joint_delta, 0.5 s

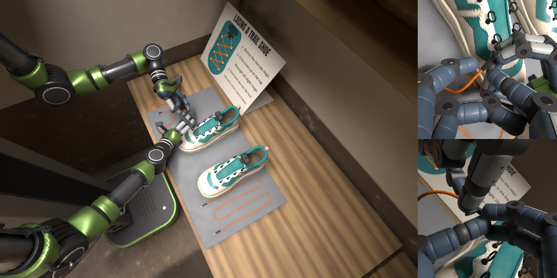R joints -32 -14 80 93 -13 -59, 488 28 122, 92 35 17, 8 -60 80, 0, tips 0 -5 128, 12 4 131, -12 3 130. L joints 5 -1 88 73 -105 42, 468 58 125, 28 -67 -69, -63 -67 40, 0, tips 0 8 145, 12 -18 147, -12 21 97. Torso joints 743. Base. Camera 356 -367 800, 19 36 -91, 88 -47 0

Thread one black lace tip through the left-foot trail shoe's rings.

R500500500501500499500t500501500i500498498m500499500 L497506488495503490500t500500500i500501500m500500500 B500500500
